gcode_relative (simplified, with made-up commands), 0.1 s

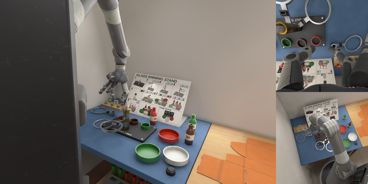R 505 -284 155, -4 6 -100, 80 61 0, 42, tips 0 -34 176, 30 125 157, 0 32 178, -30 123 158. Base. Camera -484 -128 499, 92 -26 -29, -26 -96 5

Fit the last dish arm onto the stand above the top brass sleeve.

G91 G1 X17.6 Y3.8 Z-13.5 A-0.5 B-0.6 C6.5 S42.4
